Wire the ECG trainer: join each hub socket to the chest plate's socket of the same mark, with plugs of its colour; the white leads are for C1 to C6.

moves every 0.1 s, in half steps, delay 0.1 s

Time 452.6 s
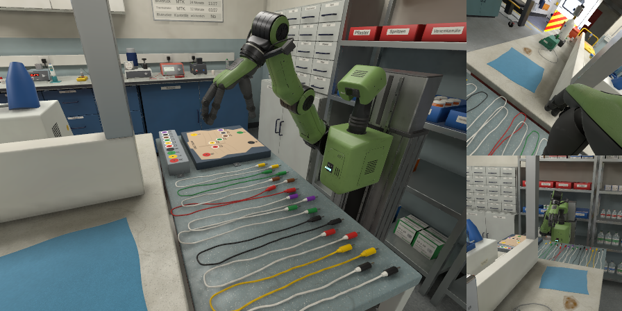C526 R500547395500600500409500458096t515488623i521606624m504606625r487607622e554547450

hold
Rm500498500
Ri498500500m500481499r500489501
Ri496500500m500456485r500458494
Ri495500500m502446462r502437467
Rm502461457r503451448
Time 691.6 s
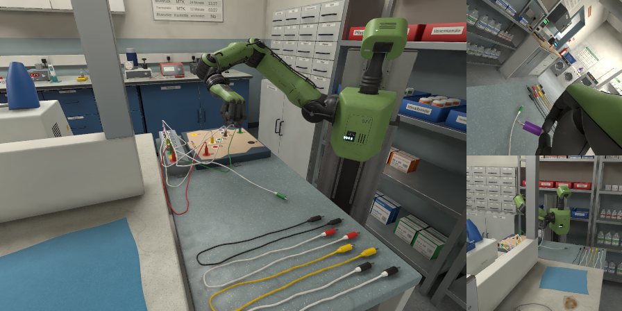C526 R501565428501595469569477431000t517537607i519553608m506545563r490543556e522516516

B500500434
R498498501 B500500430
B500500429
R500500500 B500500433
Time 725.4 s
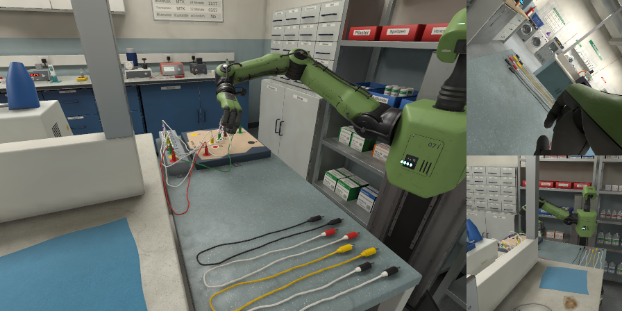C526 R497573428483593466538474411006t518532607i518562608m507544574r490540566e559525489

B500500570
R501500497 B500500569
B500500563
B500500554
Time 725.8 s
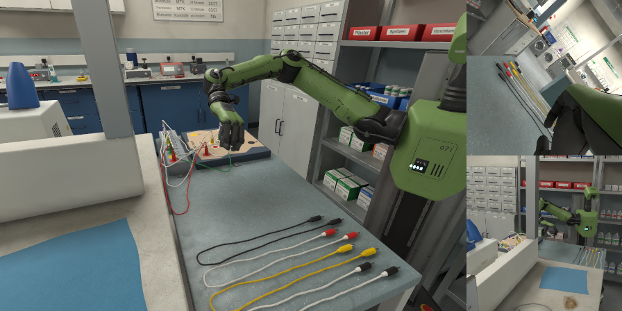C526 R499573395490593464554475420006t518532607i518562608m507544574r490540566e547525468

B500500540
B500500523
R499498503
R497498505
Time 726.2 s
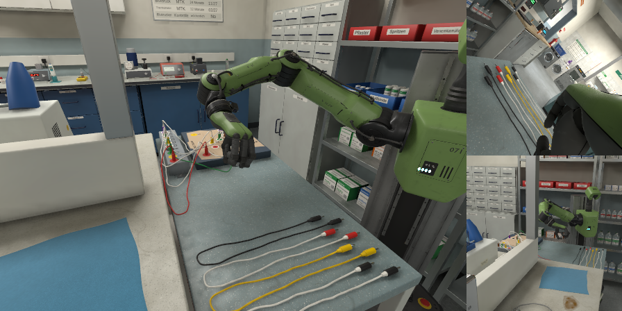C526 R503573375495593463564475427006t518532607i518562608m507544574r490540566e542524454

hold
hold
hold
R529508491510500491500
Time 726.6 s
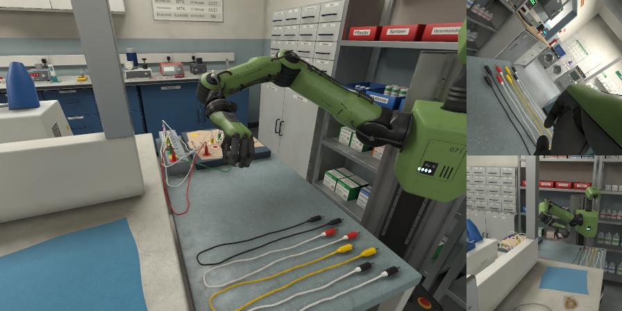C526 R503573376495593463564475427006t518532607i518562608m507544574r490540566e542525454

R557520481518502479500
R572526475524504475500
R575528473524506477500
R578530475527508479500
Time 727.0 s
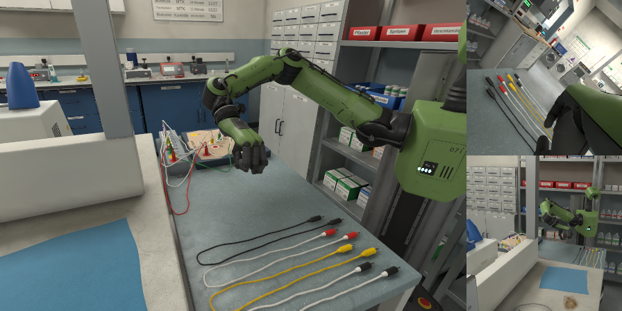C526 R512576373505596473560475424006t518532607i518562608m507544574r490540566e543522451

R578534475527510481500
R576536475528514482500
R577540477529516486500
R573546478528518489500
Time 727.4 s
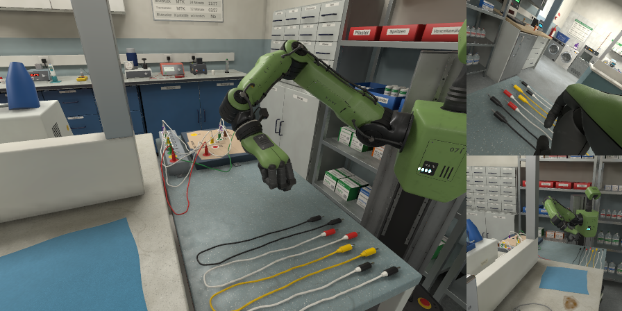C526 R529583368518598492551484416006t518532607i518562608m507544574r490540566e545517446

R567552480527520493500
R548552484520516498500
R529548491511512501500
R514530498504506501500
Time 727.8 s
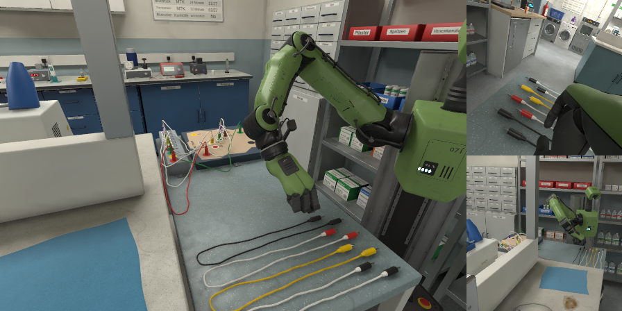C526 R543594365523597508539498408006t518532607i518562608m507544574r490540566e547512438

R504510501
hold
hold
R509514503499500496500
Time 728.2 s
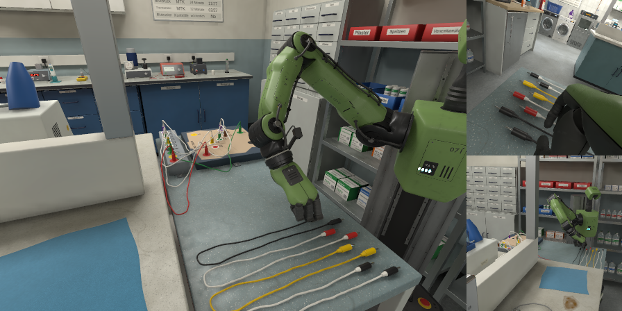C526 R545598364523597510537500407006t518532607i518562608m507544574r490540566e546512436

R517528507500500494500
R517534507503500495500
R512532505503502497500
R509528501
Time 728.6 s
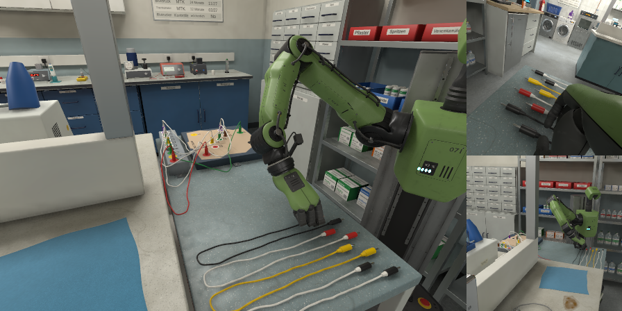C526 R548603366526596510536500407006t518532607i518562608m507544574r490540566e545515437

R505520503
R503510501
hold
Rt499500500
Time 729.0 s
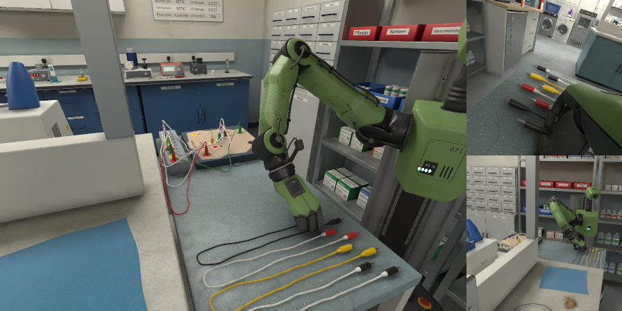C526 R548606366527596510536500407006t518532606i518562608m507544574r490540566e543517436

Ri500499500
Rt499503500i500496500
Rt500504500i501495500
Ri501495500
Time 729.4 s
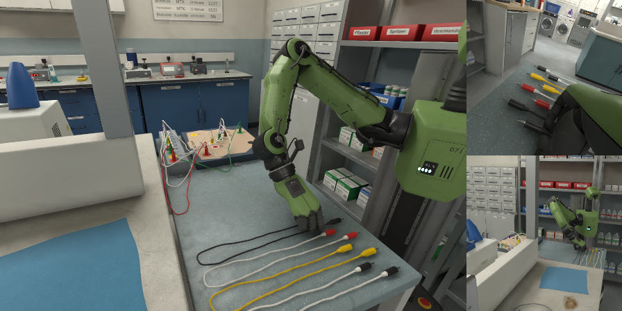C526 R549606366527596510536500407003t517533606i518560608m507544574r490540566e543517436

Ri501495500
Rt500502500i500495500
R500502500i500495500
Rt500500499i500497499
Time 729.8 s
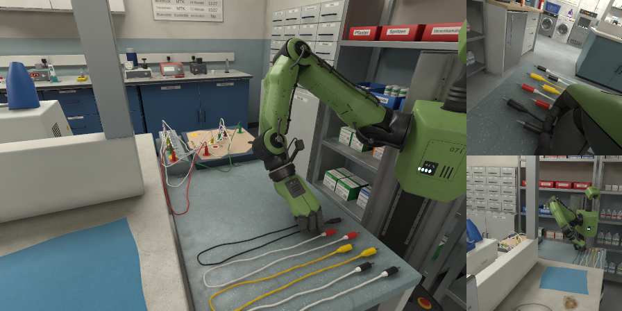C526 R549606366527596510536500407000t518536606i519555608m507544574r490540566e543517436

Rt501507496i502492495m500500497r500500497
R500502500500500500500t501512493i502488492
Rt501513493i502487492m500500497r500500497
Rt501512494i501489494m500500497r500500497
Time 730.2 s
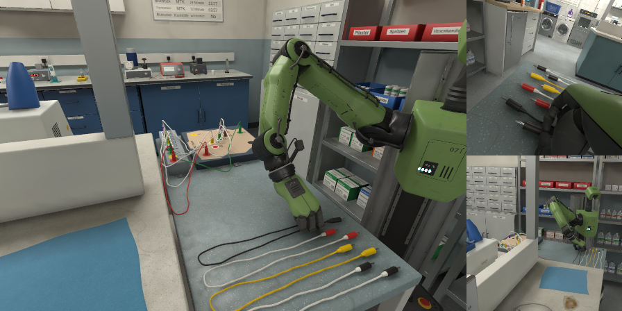C526 R548607366527596510536500407000t518537605i520553607m507544572r490540564e543517436

Rt501508496i500493496m500500497r500500497
R497498499t501507497i500495497m500500497r500500497
R493482498t501506498i500495498m500500497r500500497
R486460496m500500497
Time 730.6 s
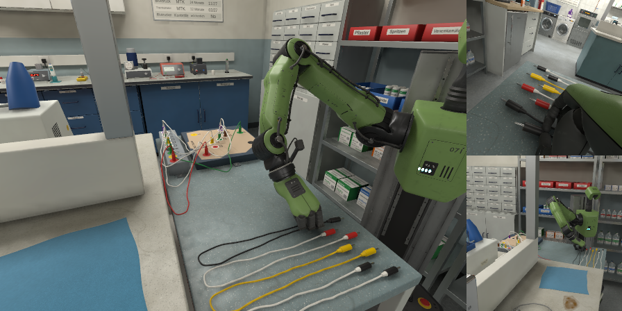C526 R548606366527596510536500407000t517537606i519553607m507544568r490540560e543517436

R470442493495498504500i501494497m500500497r500501497
R451432491490500508500m500500497
R431430489487502513500
R416430487487506517500t501507497m500501498r500501499
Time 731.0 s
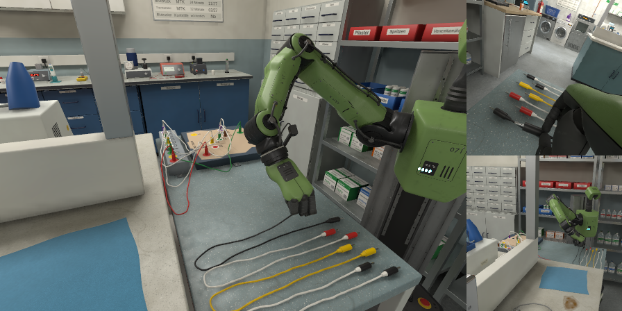C526 R540594364523597506536497407000t517537607i519553608m507544564r490541557e546513438

R410434483486508521500
R408438484485510524500
R406442482484512528500t502509496i502492496r500501500
R404446483485514530500t502507496i501494496
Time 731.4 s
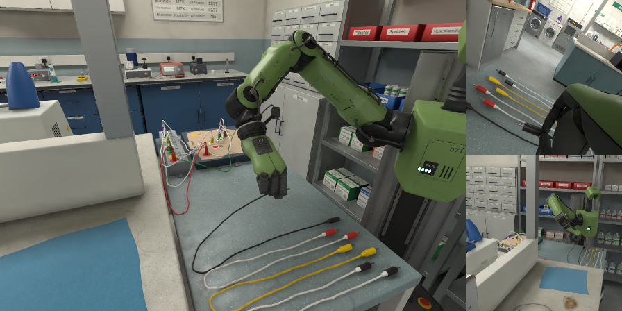C526 R521580361508600494531492405000t517537607i519553608m507545563r490542556e547512440

R403448481487514532500i500493496
R405450480490516533500t501505498i498496498m500500501
R412456480490516533500m500500502r500499502
R424462485492514528500t501506497i501495497m500499503
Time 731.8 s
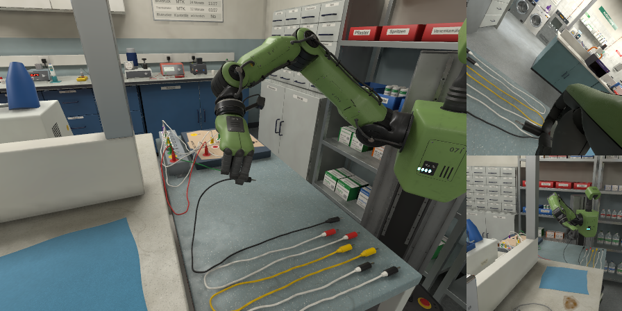C526 R500569357484598486523490403000t517537607i519552608m507545563r490543556e548510437

R453478490495508518500t501507496i501494496
R482492495i501493496
Rt501508496m500501499r500501499
Rm500501498
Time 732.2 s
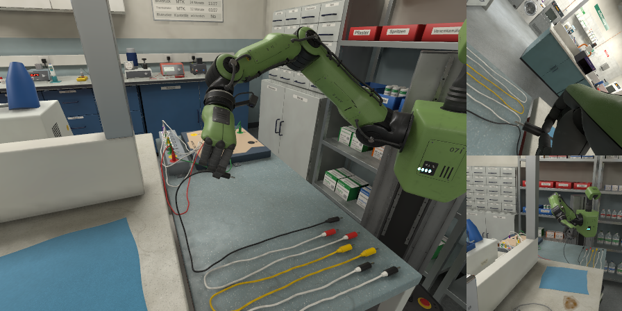C526 R491565355473595484519489402000t517537607i519552608m507544565r490542558e548510435

Rr500501498
hold
R502500499
hold
R502500499
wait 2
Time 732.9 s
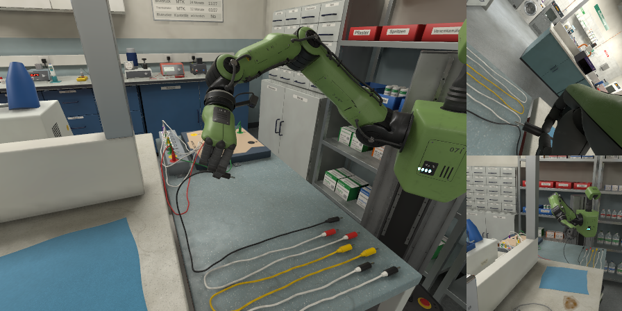C526 R491565355473595484519489402000t517537607i519552608m507545564r490543556e548510435

B500500499
B500500491
B500500476
R499500503 B500500458
B500500444
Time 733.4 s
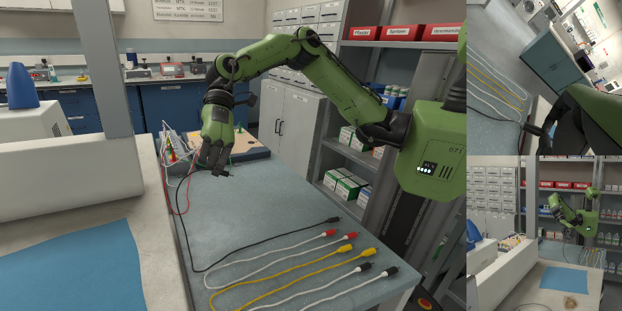C526 R489566360472595485516490402000t517537607i519552608m507545564r490543556e549510438

B500500434
R499498503 B500500430
B500500432
B500500439
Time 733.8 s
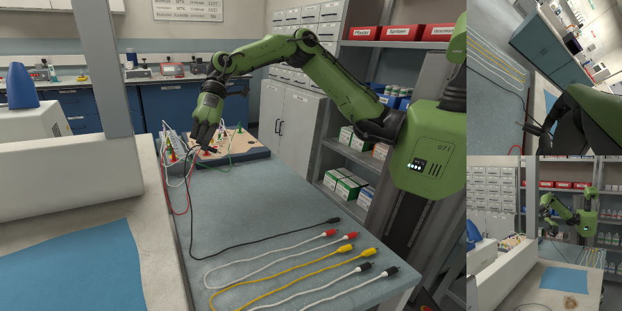C526 R481566392470595490498489401000t516537607i519552608m507545564r490543556e554510457

R501500497 B500500450
B500500465
R501500496 B500500483
R501500496
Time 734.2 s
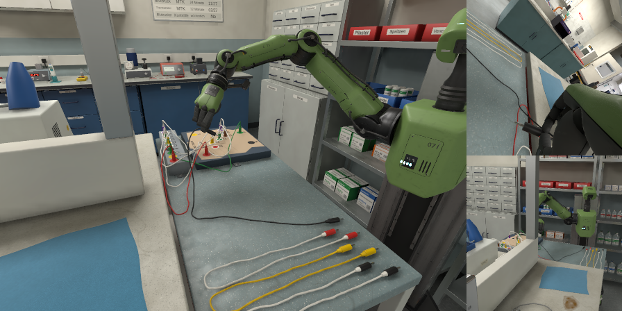C526 R479565419469595495483489402000t516537607i519552608m507545564r490543556e561510473

R500500494
hold
hold
hold
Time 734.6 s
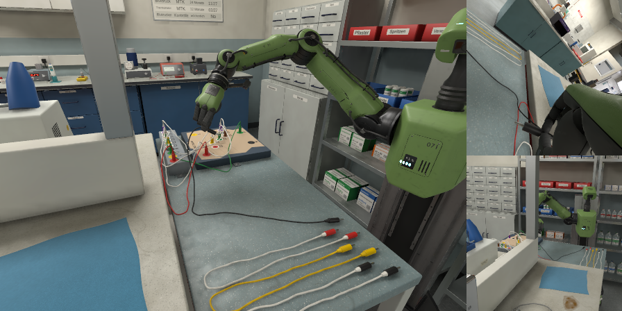C526 R479565420469595495482489402000t516537607i519552608m507545564r490543556e561510473

R473496519499504511500
R445494539499506521500
R429496553499510528500
R425496554500512532500
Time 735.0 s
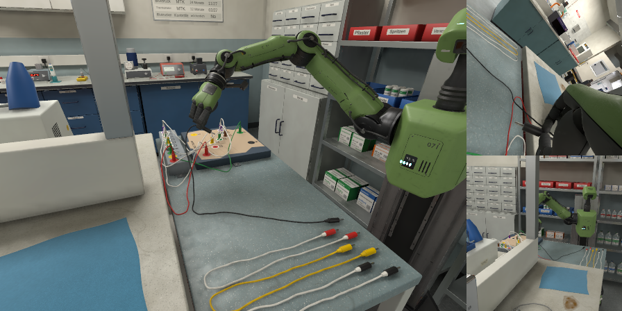C526 R474565424462592495481487403000t516537607i519552608m507545564r490543556e560512475

R426496551503514535500
R429498548507516534500t502509495i502492495m500500499
R431502548511518532500i502493496
R435504544512518530500
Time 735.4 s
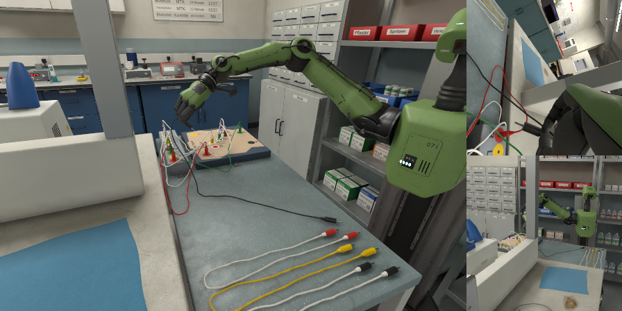C526 R458564435441581502475484404000t517537607i520552608m507545563r490543556e558516478

R440508541514520529500t502510495i499492495
R443512539516520529500t502511494i499491494
R447522536517522526500t502512493i499490493
R452534533518522524500t503513493i500489493
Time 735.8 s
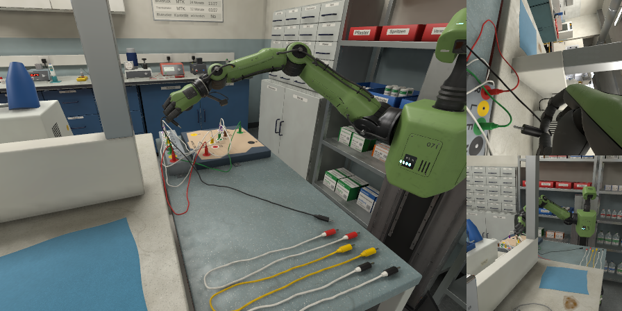C526 R444565445427566518465487407000t516537607i521552608m507545563r490543556e555520477

R467546521516518516500t503513492i502488492
R482548510512514511500t503514492
R495532504t503512493i502489493
Rt502508496i501492496
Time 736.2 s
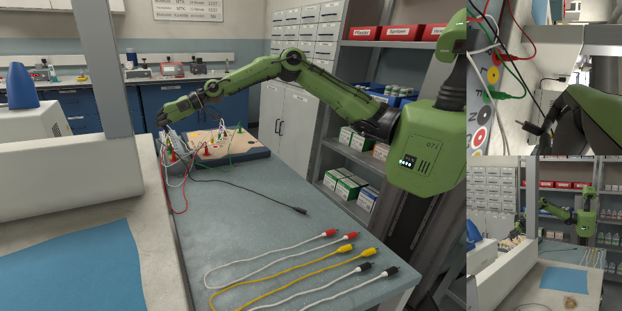C526 R437573451423554534455492411000t516537607i519552608m507545563r490543556e551524473

Rt502507496i501493496
hold
hold
hold
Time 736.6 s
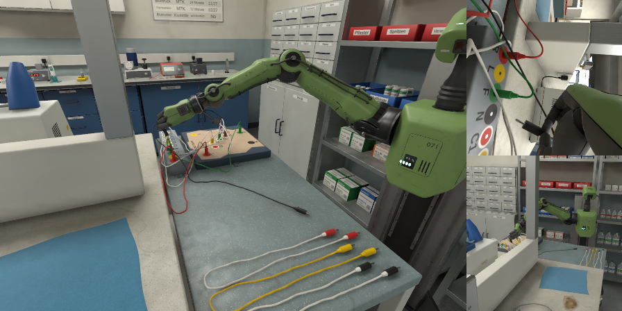C526 R436574451423553536454492412000t516537607i519552608m507545563r490543556e550525473

hold
R499516498500504500500
R499534498498508501500
R499538498500508500500
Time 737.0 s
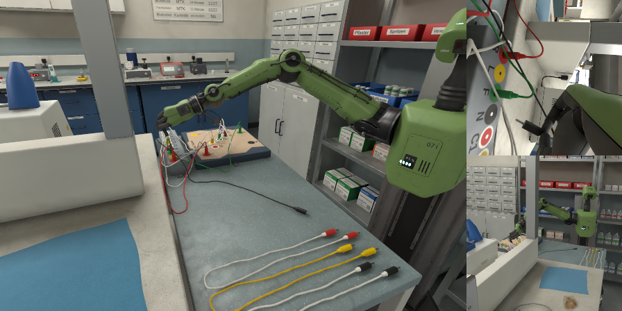C526 R436575451423553536453492412000t516537607i519552608m507545563r490543556e550525473

R500530500500506500500
R501520502500504500500
R501512502
R500508500500502500500
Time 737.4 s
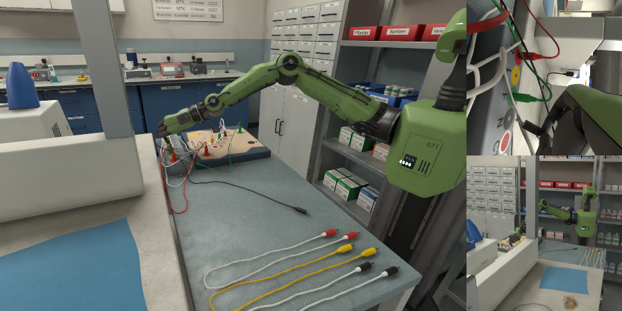C526 R436582451425553539449491414000t516537607i519552608m507545563r490543556e548527471

hold
R500506500
R500508500
R500508500500502500500
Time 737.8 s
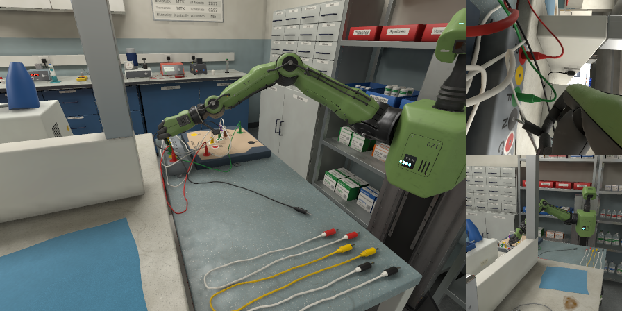C526 R436584451425553540448491415000t516537607i519552608m507545563r490543556e548528471

R499506498
R502504499
R502502499
R502502499
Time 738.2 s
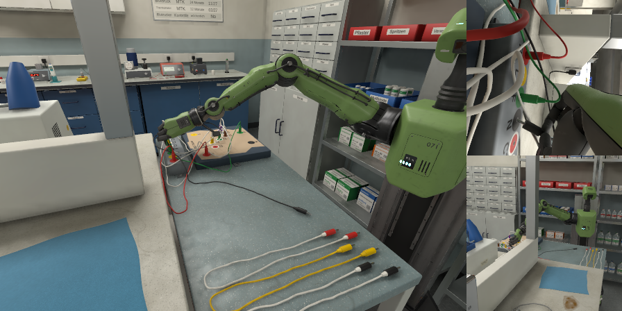C526 R436585451426553541447491415000t516537607i519552608m507545563r490543556e547528470

R503500497t502508496
R509498495500498500500
R513498494500496500500t503509495i502492495
R514498491500496500500t503511494i502490494
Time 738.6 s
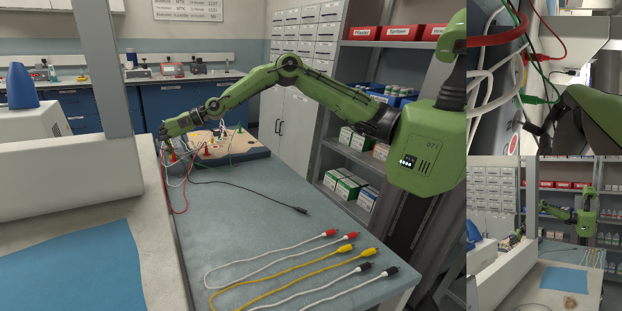C526 R437585451425553540448491415000t516537607i519552608m507545563r490543556e548527471

R516502491500496500500t503512493i502489492
R518504490499494498500t503513492i501487491
R516504491t504515492i503486491
R510504492t504515491i503486490
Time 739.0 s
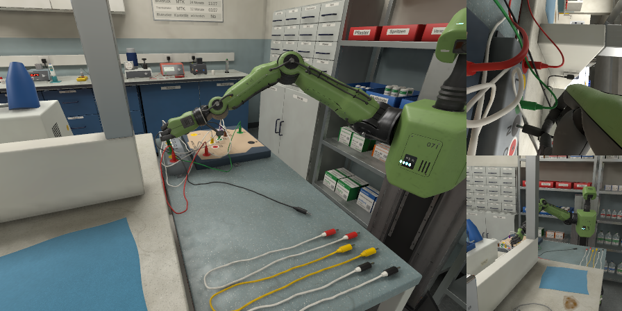C526 R440584449424553538450491414000t515537607i519553608m507545563r490543556e549526473

R505504496502498499500
Rt504515491
hold
hold
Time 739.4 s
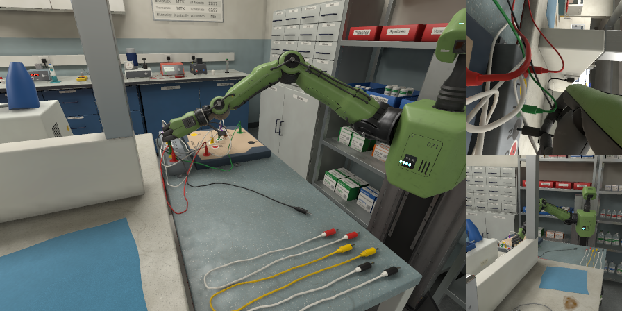C526 R441584448424553537452492413000t515537607i519553609m507545563r490543556e550526474

hold
hold
hold
hold
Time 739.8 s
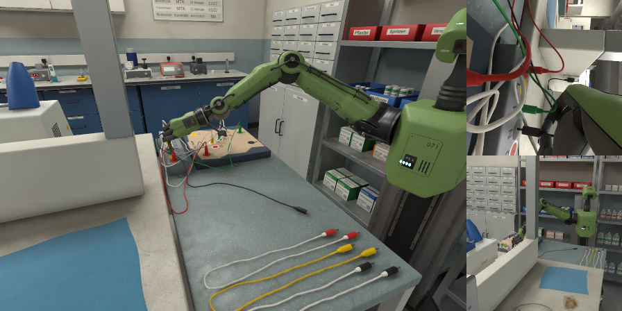C526 R441584448424553537452492413000t515537607i519553609m507545563r490543556e550526474

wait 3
R502510499500502500500
R502516499
R502520499499504498500
R500522500
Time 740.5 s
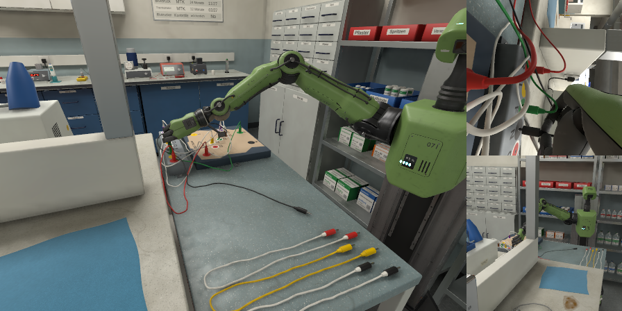C526 R441585449424552538451491413000t515537607i519553609m507545563r490543556e550526474

R501526502501502497500
R501528502501502497500
R501522502
R502522499
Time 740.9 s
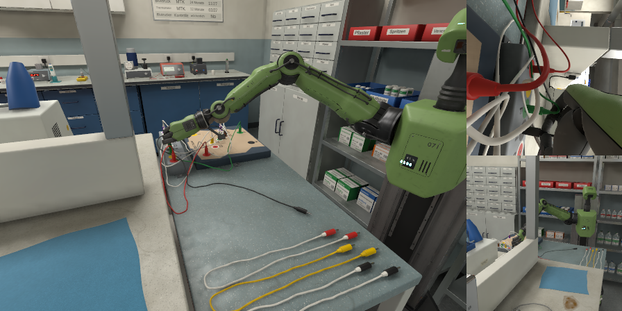C526 R441587449424552540449491415000t515538606i519553608m507545563r490543556e549527473

hold
hold
R502510499501498496500t505513493i503487492m500500501r500500501
R502502499501494496500t504506496i501496496m500499505r500498504
R502500499t503497500i499505499m499500506r500498507
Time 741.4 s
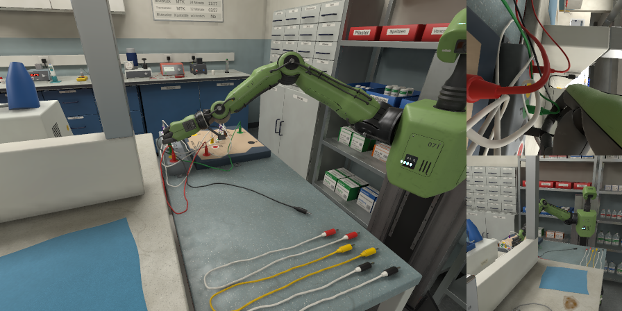C526 R441587449424552540449491415000t514538606i519553608m507545563r490543556e549527473

R504496499500498500500t503494501i499509500m499499506r500500507
R515478493497496503500t502494501i499509500m500500503r500499506
R525458488493492504500t501496500i499506500m500500502
R536452482483488499500t500499499i500501500m500500502
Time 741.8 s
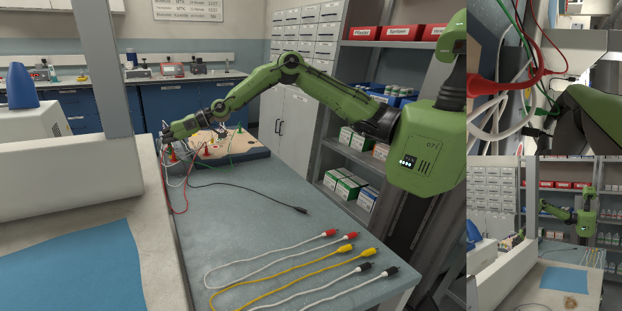C526 R442585448424553537451490413004t518533607i518561608m506544570r490542564e550526475

R547458476472486492500m500500502
R552470473468484487500m500500502
R552478473468482487500m500500502
R550482473470480485500m500500502
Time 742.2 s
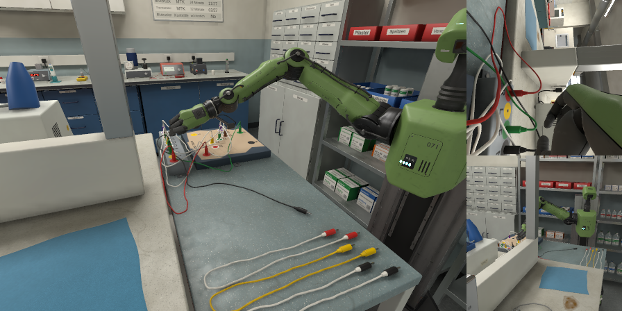C526 R451577442423561520459477412006t518532606i518562608m506544572r490540566e557524486

R546486474474480483500m500500502
R541492476477480480500
R537494479481480475500
R536494480484480471500
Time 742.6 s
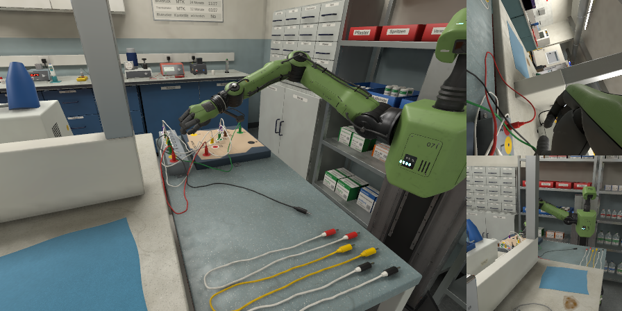C526 R461574436430571496468464412006t518532606i518562608m506543574r490540566e562527495

R539492479488482468500
R544494475489484468500
R548494472491486467500
R555494467491488465500
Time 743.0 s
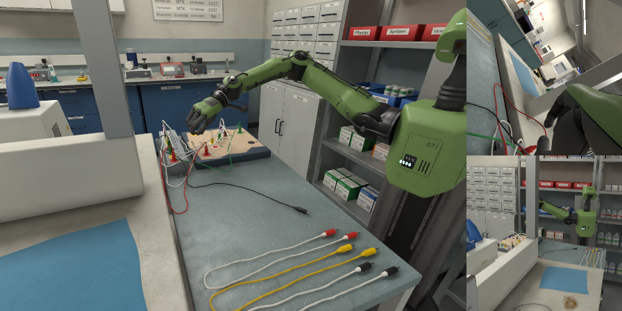C526 R470574431449583480472462412006t518532606i518562608m506544574r490540566e562526494

R560496466491488465500
R566496464491490465500
R571498460493490465500
R578498456495492464500
